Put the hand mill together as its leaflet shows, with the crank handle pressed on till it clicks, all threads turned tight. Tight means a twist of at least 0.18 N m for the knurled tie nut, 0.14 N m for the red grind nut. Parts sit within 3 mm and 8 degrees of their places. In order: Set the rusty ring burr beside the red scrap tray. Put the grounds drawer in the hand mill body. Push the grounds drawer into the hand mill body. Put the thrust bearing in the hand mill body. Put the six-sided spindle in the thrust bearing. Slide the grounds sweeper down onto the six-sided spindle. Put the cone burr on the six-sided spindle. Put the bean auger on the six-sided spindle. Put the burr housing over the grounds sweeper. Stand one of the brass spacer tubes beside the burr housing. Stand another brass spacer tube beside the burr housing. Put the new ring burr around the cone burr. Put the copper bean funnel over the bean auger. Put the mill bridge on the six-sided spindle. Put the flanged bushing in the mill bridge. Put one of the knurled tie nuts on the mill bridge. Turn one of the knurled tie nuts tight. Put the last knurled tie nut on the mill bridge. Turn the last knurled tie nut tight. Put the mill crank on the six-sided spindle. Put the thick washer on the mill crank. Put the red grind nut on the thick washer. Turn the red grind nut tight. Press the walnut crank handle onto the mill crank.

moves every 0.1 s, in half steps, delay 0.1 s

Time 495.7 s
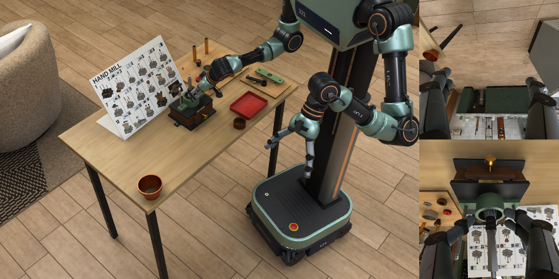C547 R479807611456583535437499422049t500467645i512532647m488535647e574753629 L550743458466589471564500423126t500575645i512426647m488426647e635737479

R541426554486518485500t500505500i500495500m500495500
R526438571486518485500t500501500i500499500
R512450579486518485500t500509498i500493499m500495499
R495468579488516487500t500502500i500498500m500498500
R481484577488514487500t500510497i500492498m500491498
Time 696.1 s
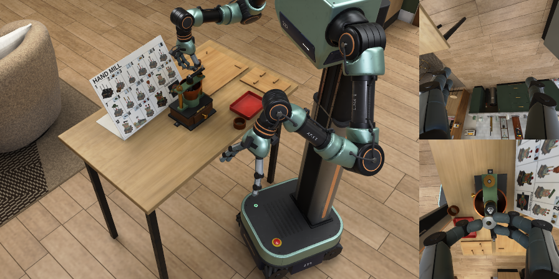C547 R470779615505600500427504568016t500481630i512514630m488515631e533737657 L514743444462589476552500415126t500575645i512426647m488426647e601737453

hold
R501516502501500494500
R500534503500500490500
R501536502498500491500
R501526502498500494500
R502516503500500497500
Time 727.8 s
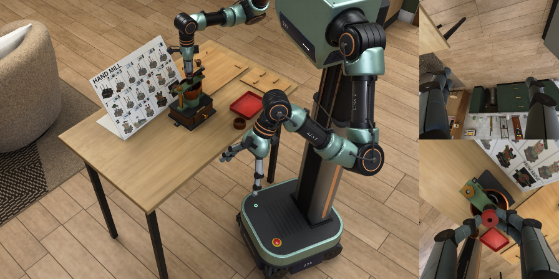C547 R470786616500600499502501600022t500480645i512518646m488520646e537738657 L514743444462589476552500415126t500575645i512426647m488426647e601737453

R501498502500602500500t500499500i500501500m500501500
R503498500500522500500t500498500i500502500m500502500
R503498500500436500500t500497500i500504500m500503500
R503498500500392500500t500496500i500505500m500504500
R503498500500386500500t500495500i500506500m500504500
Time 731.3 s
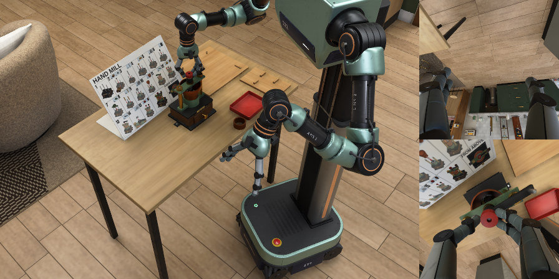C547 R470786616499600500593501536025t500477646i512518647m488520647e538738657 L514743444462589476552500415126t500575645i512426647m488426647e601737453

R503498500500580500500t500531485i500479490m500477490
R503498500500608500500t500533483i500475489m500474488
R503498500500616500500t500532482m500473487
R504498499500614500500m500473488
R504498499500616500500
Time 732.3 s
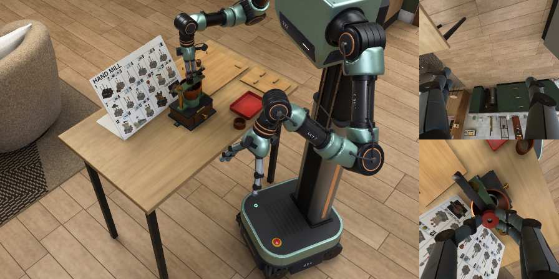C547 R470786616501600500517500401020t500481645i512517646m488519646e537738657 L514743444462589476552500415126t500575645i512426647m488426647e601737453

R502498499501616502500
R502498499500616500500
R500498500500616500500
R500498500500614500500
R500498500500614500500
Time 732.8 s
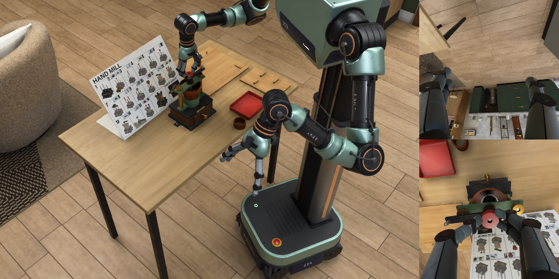C547 R470786616501600500421501438020t500481645i512517646m488519646e538738657 L514743444462589476552500415126t500575645i512426647m488426647e601737453

R500498500500614500500
R501498502500618500500
R501498502500618500500
R501498502500618500500
R501498502500616500500
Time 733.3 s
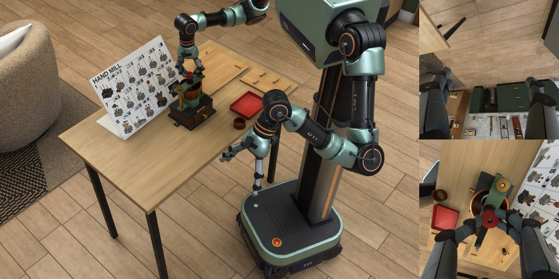C547 R470786616500600499408501538020t500481645i512517646m488519646e538738657 L514743443462589476552500415126t500575645i512426647m488426647e601737453

R501498502500616500500
R501498502500616500500
R501498502500618500500
R501498502500618500500
R504498502500614500500t500517493i500487495m500485495
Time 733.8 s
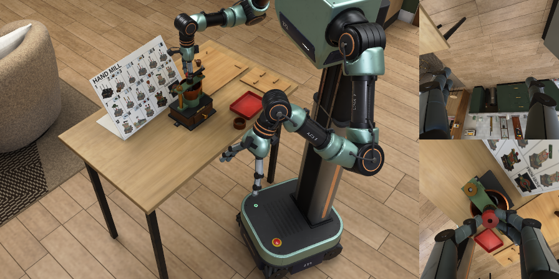C547 R470786615500600500490500600020t500481645i512517646m488519646e538738657 L514743444462589476552500415126t500575645i512426647m488426647e601737453

R504498502500614500500t500499500i500499500m500499500
R504498502500574500500t500499500i500501500m500501500
R504500499500484500500t500498500i500503500m500503500
R504502499500414500500t500498500i500504500m500504500
R503502500500386500500t500495500i500507500m500506500
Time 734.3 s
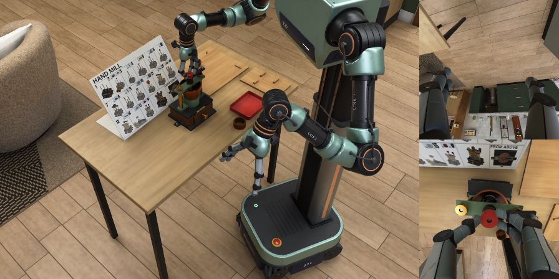C547 R470786616500600500551500586026t500477645i512519646m488521647e538738657 L514743444462589476552500415126t500575645i512426647m488426647e601737453

R503500500498382501500t500495500i500507500
R503498500498382501500t500497500i500505500
R503498500500382500500i500502500
R501498502500382500500
R501498502500384500500
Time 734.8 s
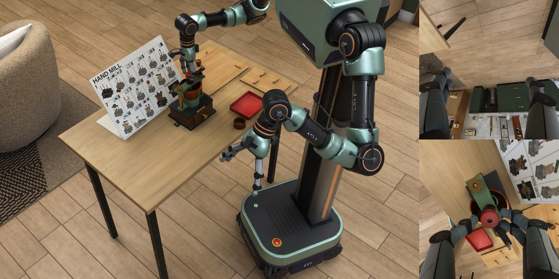C547 R470787616500600499450500586037t500472646i512527647m488526647e538738657 L514743444462589476552500415126t500575645i512426647m488426647e601737453

R503498500500384500500
R503498500500384500500
R503498500500382500500
R501498502500384500500
R501498502500384500500
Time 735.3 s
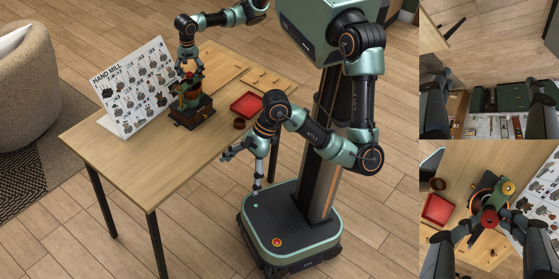C547 R470787616501600500400501498037t500472646i512527647m488527647e538738656 L514743444462589476552500415126t500575645i512426647m488426647e601737453

R501498502500384500500
R501498502500384500500
R501498502500384500500
R503500500500384500500
R503500500500382500500
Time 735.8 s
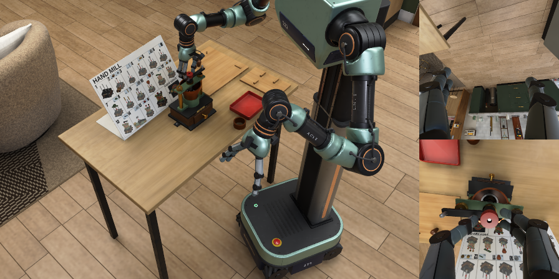C547 R470787616501600500454501411037t500472646i512527647m488527647e538739656 L514743444462589476552500415126t500575645i512426647m488426647e601737453

R503498500500384500500
R501498502500384500500
R501498502500384500500
R501498502500384500500t500505500i500495500m500494500
R502498499500384500500
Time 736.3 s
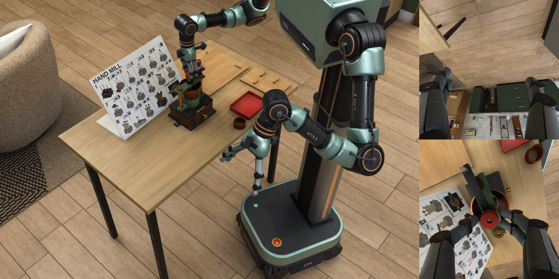C547 R470787616500600501557501418037t500472646i512527647m488527647e538739656 L514743444462589476552500415126t500575645i512426647m488426647e601737453

R502498499500402500500t500505500i500495500
R502498499500448500500t500505500i500495500m500494500
Rt500500499i500495500m500494500
Rt500499500i500495500m500494500
Rt500506498i500497499m500496498
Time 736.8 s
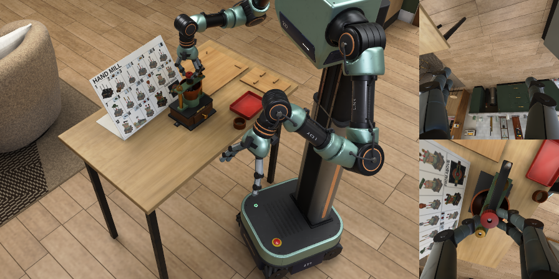C547 R470787616500600501595500469025t500478646i512521647m488520647e538739656 L514743444462589476552500415126t500575645i512426647m488426647e601737453

R501498502t500520493i500488496m500488495
Rt500531485i500480491m500480490
Rt500534482i500476489m500476489
Rt500532483i500475489m500475489
R505496504
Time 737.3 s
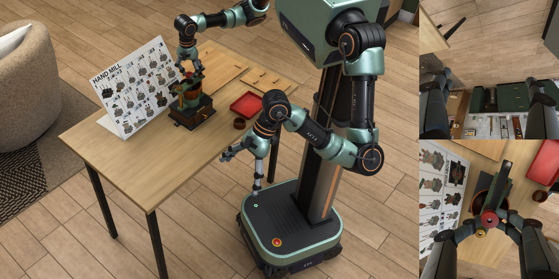C547 R470787616500600501595500469021t500480645i512519646m488517646e538739656 L514743444462589476552500415126t500575645i512426647m488426647e601737453

hold
Rm500476489
hold
hold
R504496505500546500500
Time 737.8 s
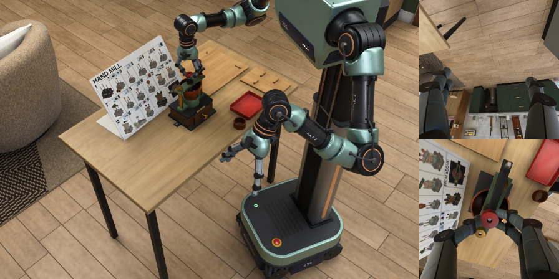C547 R470787616500600501595500468020t500480645i512519646m488517646e538739656 L514743443462589476552500415126t500575645i512426647m488426647e601737453

R505496504500592500500
R505496504501610502500
R505496504501612502500
R505496504500612500500
R505496504500616500500
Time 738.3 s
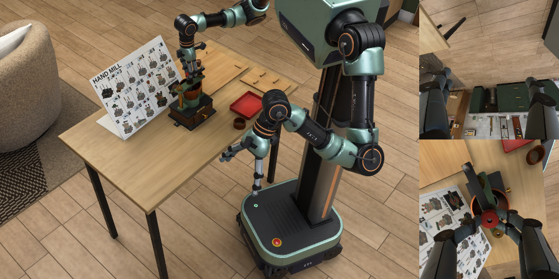C547 R470787616500600501540501408020t500480645i512519646m488517646e538739656 L514743444462589476552500415126t500575645i512426647m488426647e601737453

R506496501500614500500
R506496501500616500500
R506496501500612500500
R506496501502614499500
R506496501502614499500
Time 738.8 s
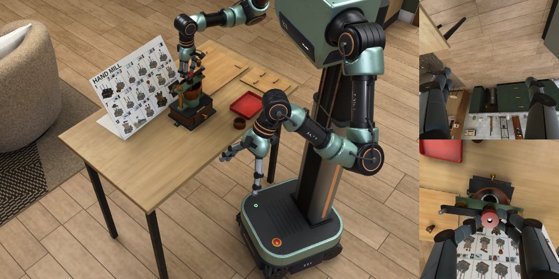C547 R470787616500600500442500418020t500481645i512519646m488517646e538738657 L514743444462589476552500415126t500575645i512426647m488426647e601737453

R504496499500614500500t500531484i500474488
R504496499500614500500
R504496499500604500500
R504496499500566500500
R502496496500526500500
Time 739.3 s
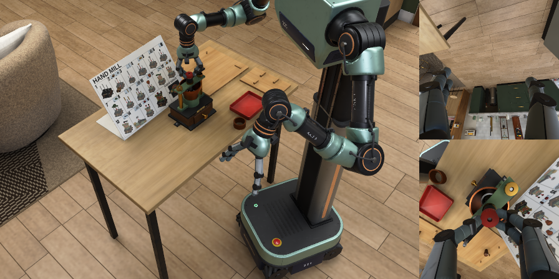C547 R470787617501600500400501497020t500480645i512519646m488517646e538738657 L514743444462589476552500415126t500575645i512426647m488426647e601737453

Ri500472487m500481491
hold
R502496493500508500500
R502496493498544501500
R502496493498582501500
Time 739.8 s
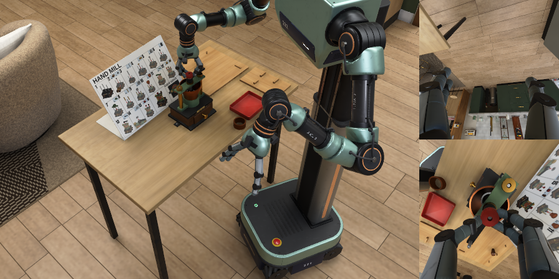C547 R470787617501600500401501512019t500481645i512520646m488513645e538738657 L514743444462589476552500415126t500575645i512426647m488426647e601737453

R501496494500602500500
R502496499502604499500i500474488m500477490
R501498502500604500500
R499498498498598501500
R495498496500566503500i500471487m500483493
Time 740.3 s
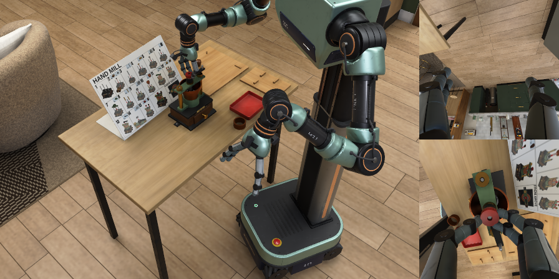C547 R471787616500600499447501585019t500481645i512521646m488513645e538738657 L514743444462589476552500415126t500575645i512426647m488426647e601737453

R496498498
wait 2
Rt500524489i500478491m500485494
R494496499t500508497i500492498m500495498
Rt500499500i500501500m500501500
Rt500498500i500502500m500502500
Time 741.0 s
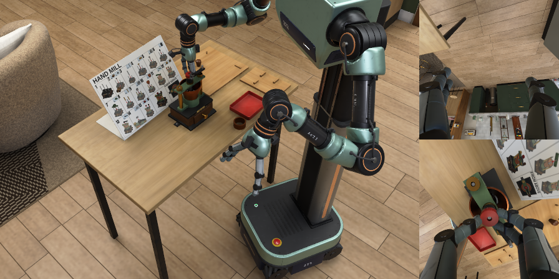C547 R471787616500600500465500594021t500480645i512520647m488515646e538738657 L514743444462589476552500415126t500575645i512426647m488426647e601737453

R497496500t500498500i500503500m500503500
Rt500497500i500504500m500503500
R500498500500500500500t500493500i500505500m500510500
R503496500t500493500m500511500
R503486500t500496500
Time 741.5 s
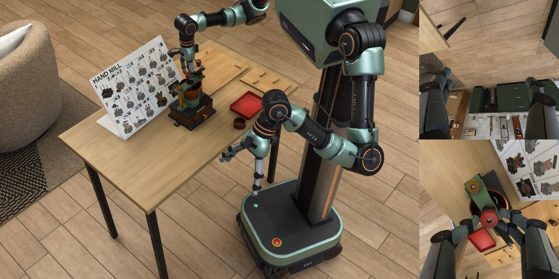C547 R470787616500600500465500594031t500475645i512525647m488521646e538738657 L514743444462589476552500415126t500575645i512426647m488426647e601737453

R504474502i500502500m500504500
R502464503500504500500m500500501
R502458509500510500500m500499500
R503470533500522500500m500499500
R505490559500532500500
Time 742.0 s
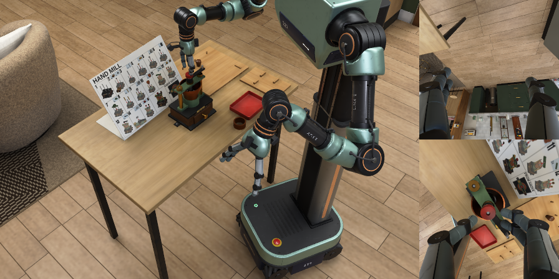C547 R470780616500600500469500595040t500471645i512528647m488528647e535734661 L514743444462589476552500415126t500575645i512426647m488426647e601737453

R504516578500534500500
R504538588499534498500
R505558586497530500500
R507568575498526501500
R508568564501522502500
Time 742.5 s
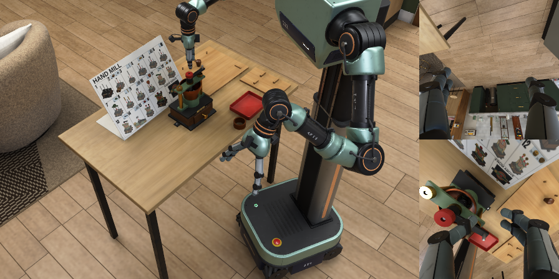C547 R471788638500600499500501600040t500471645i512528647m488528646e535712680 L514743444462589476552500415126t500575645i512426647m488426647e601737453

R510560553501518502500
R511548542500512500500
R510538533500510500500
R505518516
hold
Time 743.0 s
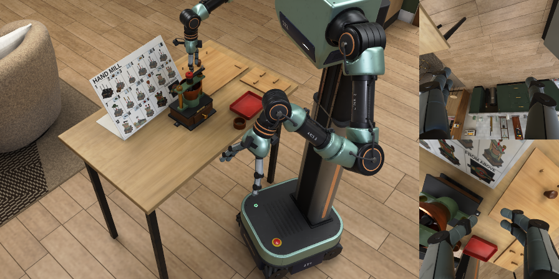C547 R473802650500600499514501599040t500471645i512528647m488528646e539713681 L514743444462589476552500415126t500575645i512426647m488426647e601737453

R503498500
hold
B500499500
B496491500
B488478500
R502500506500500500500 B482467500
B481464500
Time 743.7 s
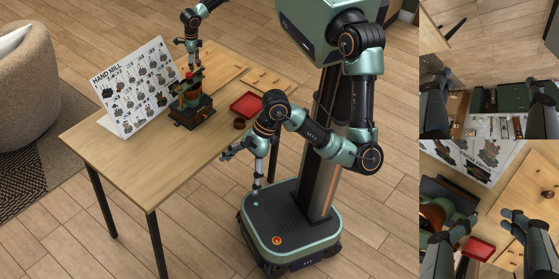C547 R473802653500600500514500599040t500471645i512528647m488528646e540713685 L514744446462590477552500415126t500575645i512426647m488426647e601737457

B485471499
B492485499
hold
hold
hold
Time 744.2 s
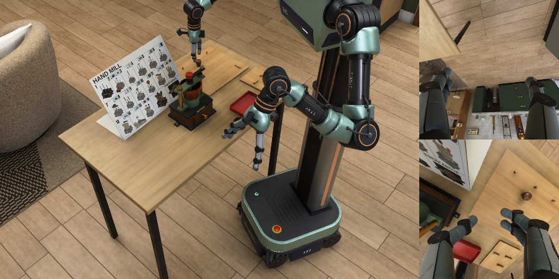C547 R475803671500600499514501599040t500471645i512528647m488528646e542713699 L516741465461589475552499415126t500575645i512426647m488426647e603736470

hold
hold
hold
hold
hold
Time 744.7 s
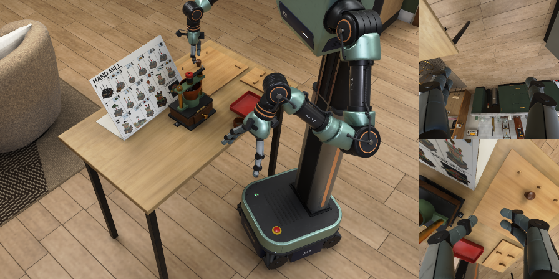C547 R475802668500600500514500599040t500471645i512528647m488528646e542713698 L516742462462589476552500415126t500575645i512426647m488426647e603737470

hold
R503508518500510500500
R505522546500522500500
R506532568500530500500
R506536578500534500500
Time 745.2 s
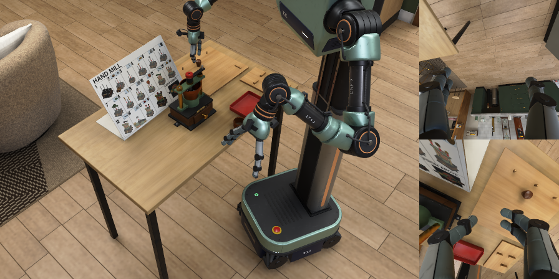C547 R475805672500600500522500598040t500471645i512528647m488528646e542712699 L516743461462589477552500415126t500575645i512426647m488426647e603737470

R505540579501536502500
R504540575501536502500
R506540571503538500500
R506538561502536499500
R505538549500532500500
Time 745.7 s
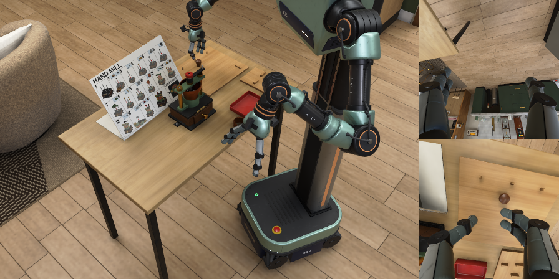C547 R476816693500600500552500585040t500471645i512528647m488528646e543715698 L516743461462589476552500415126t500575645i512426647m488426647e603737470

R504536535501528502500
R506528521503522500500
R504518509503516500500
R502508503
hold
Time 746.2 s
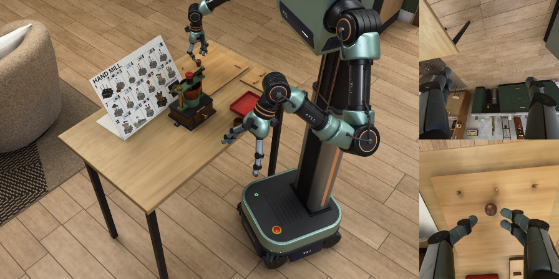C547 R476825701501600500571499570040t500471645i512528647m488528646e542722692 L516743461462589476552500415126t500575645i512426647m488426647e603737470

R502498499500500500500
hold
R503498500500502500500
R503504500498506501500
R501508502498512501500
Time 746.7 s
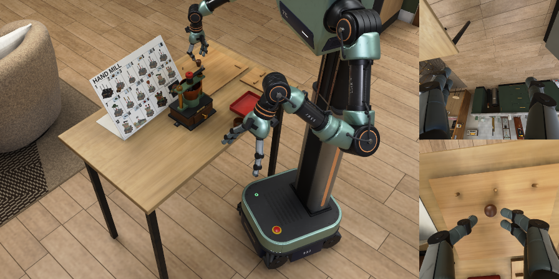C547 R476825701501600501572499569040t500471645i512528647m488528646e542722692 L516743461462589476552500415126t500575645i512426647m488426647e603737470

R501512502500514500500
R502512503500514500500
R504512502500514500500
R503512500500514503500
R503516500501510502500
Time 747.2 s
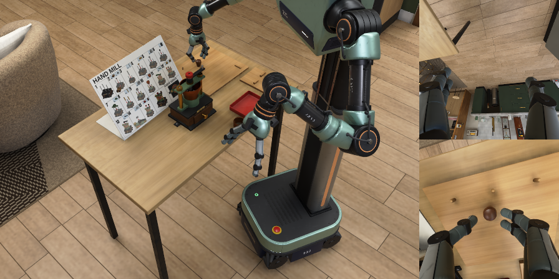C547 R476829702500600500580500560040t500471645i512528647m488528646e541725689 L516743461462589476552500415126t500575645i512426647m488426647e603737470

R501520502500506500500t500504500i500496500m500496500
R502520499i500495500m500495500
R502514499t500504500i500495500
R502508499t500504500i500495500m500495500
Rt500504500i500495500m500495500
